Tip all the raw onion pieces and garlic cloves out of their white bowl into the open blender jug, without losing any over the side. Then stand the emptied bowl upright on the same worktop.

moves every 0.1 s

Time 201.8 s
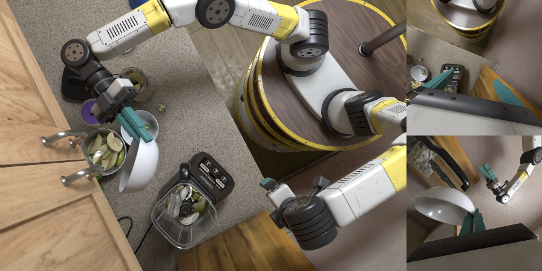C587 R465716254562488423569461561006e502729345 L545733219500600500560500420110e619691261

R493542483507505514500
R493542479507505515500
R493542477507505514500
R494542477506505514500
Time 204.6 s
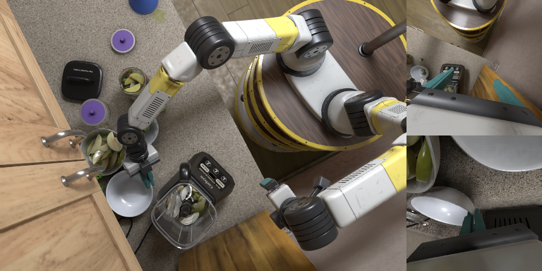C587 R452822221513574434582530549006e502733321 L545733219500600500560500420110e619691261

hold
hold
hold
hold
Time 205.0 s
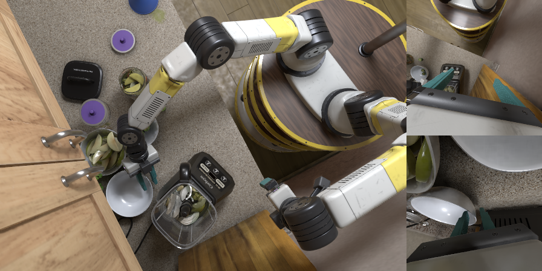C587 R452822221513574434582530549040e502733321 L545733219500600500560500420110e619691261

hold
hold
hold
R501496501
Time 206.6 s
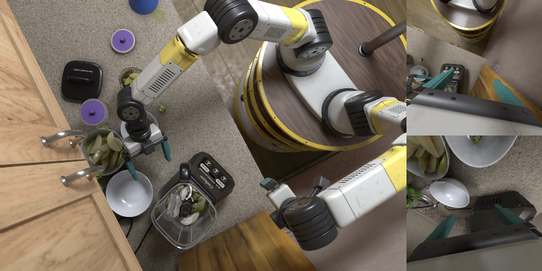C587 R457798236513574434582530549110e514716332 L545733219500600500560500420110e619691261

R501499500
hold
hold
hold
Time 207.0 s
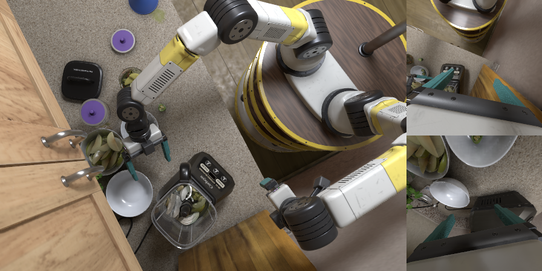C587 R457797236513574434582530549110e514716332 L545733219500600500560500420110e619691261

hold
hold
hold
hold
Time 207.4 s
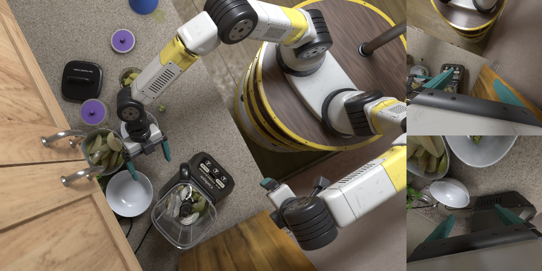C587 R457798236513574434582530549110e514716332 L545733219500600500560500420110e619691261

hold
hold
hold
hold
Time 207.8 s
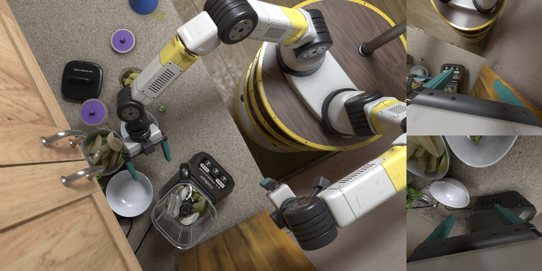C587 R457798236513574434582530549110e514716332 L545733219500600500560500420110e619691261

hold
hold
hold
hold
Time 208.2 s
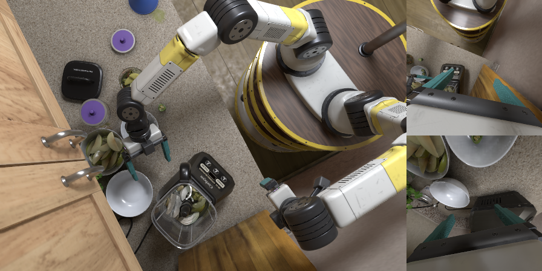C587 R457798236513574434582530549110e514716332 L545733219500600500560500420110e619691261

done
